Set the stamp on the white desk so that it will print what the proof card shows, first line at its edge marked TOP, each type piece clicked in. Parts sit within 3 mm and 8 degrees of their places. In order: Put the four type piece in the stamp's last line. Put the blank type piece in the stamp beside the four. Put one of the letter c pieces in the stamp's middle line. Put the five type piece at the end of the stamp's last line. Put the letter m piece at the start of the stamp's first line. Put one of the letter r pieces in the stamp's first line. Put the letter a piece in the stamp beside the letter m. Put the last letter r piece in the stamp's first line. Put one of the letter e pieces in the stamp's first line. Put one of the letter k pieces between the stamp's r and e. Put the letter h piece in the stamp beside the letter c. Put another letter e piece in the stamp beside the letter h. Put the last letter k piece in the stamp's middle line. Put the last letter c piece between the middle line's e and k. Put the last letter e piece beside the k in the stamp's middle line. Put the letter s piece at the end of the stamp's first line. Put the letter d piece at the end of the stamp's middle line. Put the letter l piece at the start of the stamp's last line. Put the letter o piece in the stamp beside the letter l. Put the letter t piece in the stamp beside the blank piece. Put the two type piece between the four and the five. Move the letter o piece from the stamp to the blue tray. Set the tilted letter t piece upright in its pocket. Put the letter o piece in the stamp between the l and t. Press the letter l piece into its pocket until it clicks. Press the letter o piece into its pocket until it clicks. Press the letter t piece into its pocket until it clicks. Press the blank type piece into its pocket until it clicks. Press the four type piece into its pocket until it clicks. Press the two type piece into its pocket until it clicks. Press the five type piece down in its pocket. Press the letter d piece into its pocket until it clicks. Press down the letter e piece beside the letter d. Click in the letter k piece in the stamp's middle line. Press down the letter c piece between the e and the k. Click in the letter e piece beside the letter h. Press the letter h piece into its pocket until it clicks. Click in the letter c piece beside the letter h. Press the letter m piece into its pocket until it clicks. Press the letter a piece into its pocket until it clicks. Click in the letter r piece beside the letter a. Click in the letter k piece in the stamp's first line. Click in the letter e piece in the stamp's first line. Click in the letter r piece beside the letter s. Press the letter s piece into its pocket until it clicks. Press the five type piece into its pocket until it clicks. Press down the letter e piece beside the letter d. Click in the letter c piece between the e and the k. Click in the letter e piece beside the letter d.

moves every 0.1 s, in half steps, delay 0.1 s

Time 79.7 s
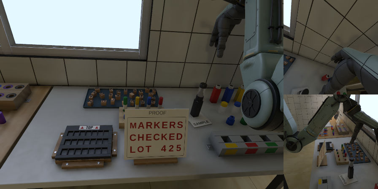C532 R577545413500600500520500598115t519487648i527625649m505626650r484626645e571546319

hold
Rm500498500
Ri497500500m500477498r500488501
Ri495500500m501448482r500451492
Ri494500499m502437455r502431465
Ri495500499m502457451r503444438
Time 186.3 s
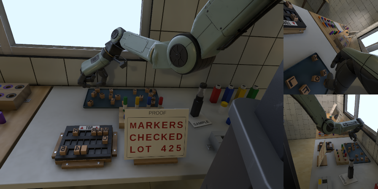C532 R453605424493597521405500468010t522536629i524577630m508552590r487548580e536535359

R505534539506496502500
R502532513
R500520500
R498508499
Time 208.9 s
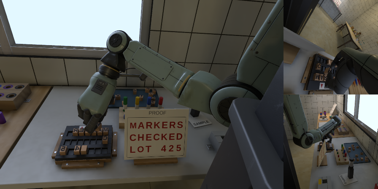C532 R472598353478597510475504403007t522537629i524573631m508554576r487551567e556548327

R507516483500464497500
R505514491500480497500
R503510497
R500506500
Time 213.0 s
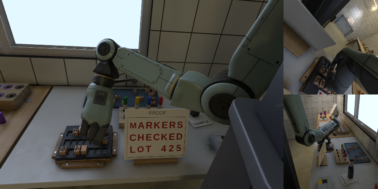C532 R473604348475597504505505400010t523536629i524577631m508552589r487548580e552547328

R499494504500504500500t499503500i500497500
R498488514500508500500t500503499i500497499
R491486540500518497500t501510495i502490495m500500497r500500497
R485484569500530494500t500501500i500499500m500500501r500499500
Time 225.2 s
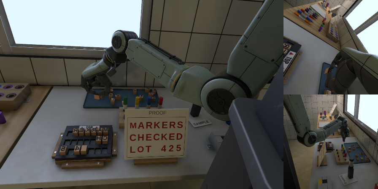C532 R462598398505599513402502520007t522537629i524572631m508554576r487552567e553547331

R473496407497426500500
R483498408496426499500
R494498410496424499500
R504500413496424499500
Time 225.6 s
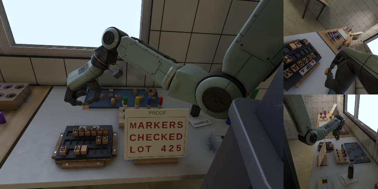C532 R455597378498599513406503465007t522537629i524572631m508554576r487552567e550547332

R515502417497424497500
R524502425497424497500
R531506434497424497500
R538508445497424497500
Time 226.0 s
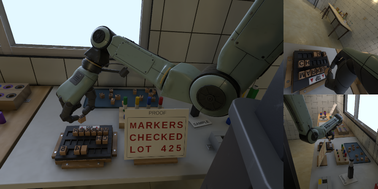C532 R458597360492599510441504419007t522537629i524572631m508554576r487552567e546546333

R538510456498430496500
R536514468498440496500
R528516480498454496500
R521518489498468496500
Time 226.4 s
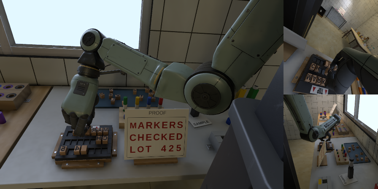C532 R465599350489599506484504401007t522537629i524572631m508554576r487552567e543545333

R510514495500484497500
R503510500
hold
hold
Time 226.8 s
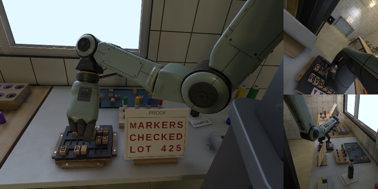C532 R468602348490599503505504400007t522537629i524572631m508554576r487552567e541545333

hold
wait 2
R501504498500500503500
R501508498
R501514498500500503500
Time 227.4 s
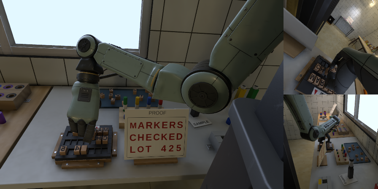C532 R468603348490599503504504400007t522537629i524572631m508554576r487552567e542545333

R501518498
R500518500
R500514500
R502510501
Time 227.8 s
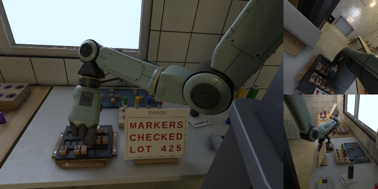C532 R468607348488599503504504400007t522537629i524572631m508554576r487552567e542545333

R502506501
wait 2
Rt501506497i501494497
Rt500502499i500498499
Rt500499500i500501500
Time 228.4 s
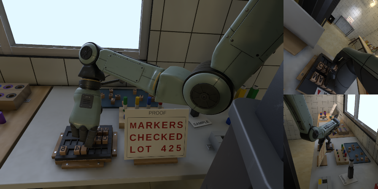C532 R468608348488599503504504400007t522537629i524572631m508554576r487552567e542545333

hold
Rt500498500i500501500
Rt500497500i499504500m500499505r500498504
Rt500499500m500499507r500497507
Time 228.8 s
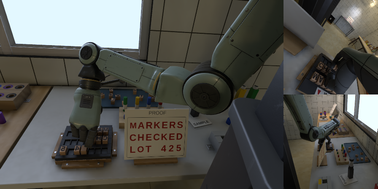C532 R468608348488599504504504400009t522536629i524573631m508554576r487552567e542545333

Rt500501500i500502499m500500507r500497508
Rm500500507r500499507
R500496500m500499506r500500505
R500492500m500499505r500500503
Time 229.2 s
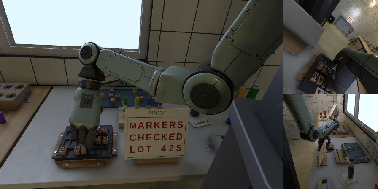C532 R468608348488599504504504400010t522536629i524576630m508553584r487548576e542545333

R501486498r500500502
R501482498
R500486500
hold
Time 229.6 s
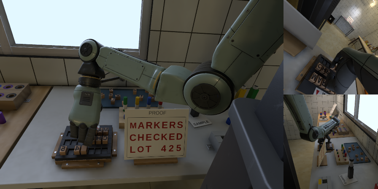C532 R469606348488599504504504400009t522536629i524576630m508552589r487548579e543545333

hold
hold
R499496502500504500500t500502500i500498500
R499490504500510500500t501505498i501495498m500500499r500500499
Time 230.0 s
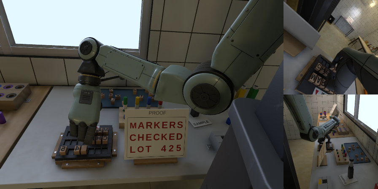C532 R468604348488599504504504400009t522536629i524576630m508552589r487548580e543545333

R494486513500524500500t500501500i500499500m499500500r500500501
R490484523498542499500t500501499i500498499r500501500
R488486535498558499500t500508496i501491496m500500498r500501498
R484490545500568497500t500500501i500501501m500500501r500499500
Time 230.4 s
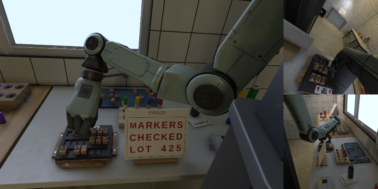C532 R467602351490599505485504401005t523539628i524574630m508552589r487548580e545545333

R485492551498572499500r500499501
R486494555498572499500i499505503
R490496560498574499500
R493498563497574500500
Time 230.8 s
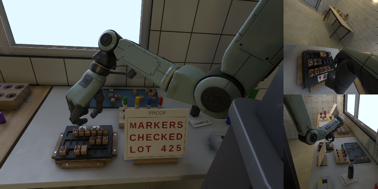C532 R464600364497600508431503427005t523539629i524574631m508552590r487548580e550547332

R497502564499572502500
R500502567500572500500
R504504568500572500500
R507504568500570500500
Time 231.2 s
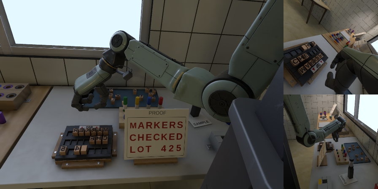C532 R463600376501600506405502468005t523539629i524574631m508552590r487548580e554547330

R511504569499570502500
R516506567500568503500
R520508565502566501500
R522508562502564501500
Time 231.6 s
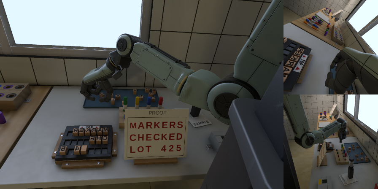C532 R466601393502600503404501527005t523539629i524574631m508552590r487548580e557548328

R525508559502562501500
R528510556500560500500
R529510555500560500500
R532510555502560501500
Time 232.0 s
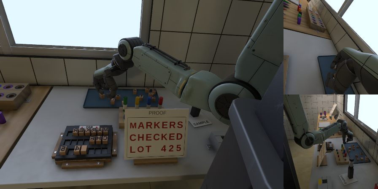C532 R472603406502600500427501568005t523539629i524574631m508552590r487548580e557548328

R536514550503560500500
R537516546503558500500
R534518540502554501500
R532522533500546500500
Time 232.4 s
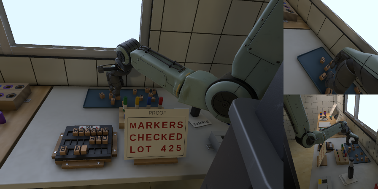C532 R478605415500600500459500591005t523539629i524574631m508552590r487548580e556548329

R523530523501530498500
R511534512503516497500
R505526504501506498500
R503512500
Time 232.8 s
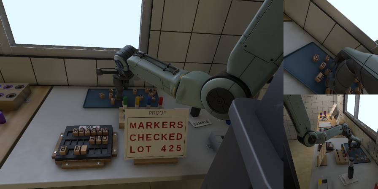C532 R483612421500600500483500599005t523539629i524574631m508552590r487548580e554547331

R501504498
hold
hold
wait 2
Rt500506500i501496500
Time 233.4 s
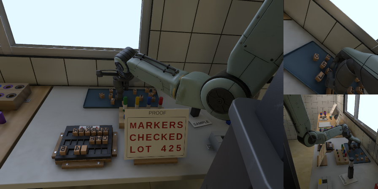C532 R483613421500600500483500599005t523539629i524574631m508552590r487548580e554547331

Rt500507500i501495500
Ri501495500
Rt500501499i500498499
Rt500503497i500496497m500500498r500501498
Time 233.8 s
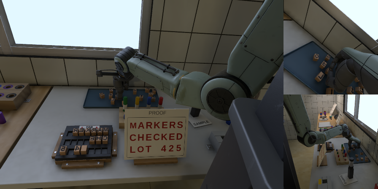C532 R483613421500600500483500599001t522542630i525572632m508552590r487548580e554547331

Ri500496497m500500496r500500497
Rt501505497i501495497r500500496
Rt501506497i501494497m500500496r500500496
Rt501507497m500500496r500500497
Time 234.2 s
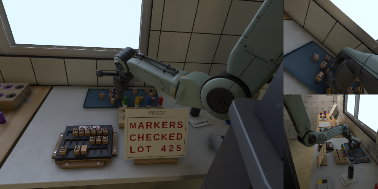C532 R483613421500600500483500599001t522542629i524571631m508552586r487548576e554547331

Ri501493497m500500496r500500497
Rt500508497m500500496r500501497
R500496500
R500490500t501508496i502492496m500500496r500501497
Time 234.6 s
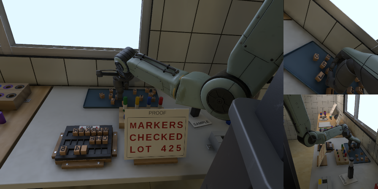C532 R483613421500600500483500599001t522542629i524571631m508553581r487549572e554547331

R498474496500498500500
R492452488500492500500m500501497r500501497
R478446465500478500500
R462456434499458502500
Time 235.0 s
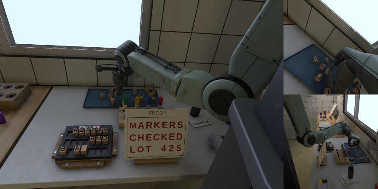C532 R482606419500600500478500598001t522542629i525571631m508553577r486550568e555547331

R452468415496446502500t501508496r500501499
R450478405496442502500
R453484400496440502500
R458488396494440500500
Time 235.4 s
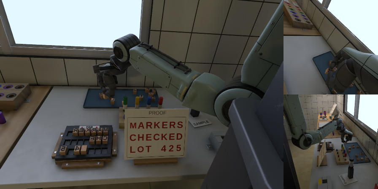C532 R473599402499600499446501584001t522542629i525571631m508554576r486551567e559548325

R462492395493440502500
R466496393493438502500
R470500391494438500500
R476502391494440500500
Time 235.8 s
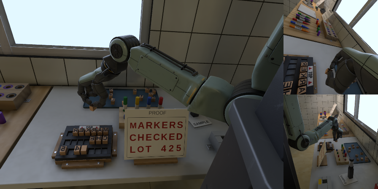C532 R464597379501600496414503551001t522542629i525571631m508554576r486551567e563549321

R481506395494442500500
R485512405493446499500
R491518423493456499500
R495522445496470499500
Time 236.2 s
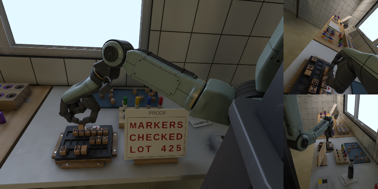C532 R460599354504600494400505506001t522542629i525571631m508554576r486551567e564549320

R498520469497482500500
R499514486
R500506497
hold
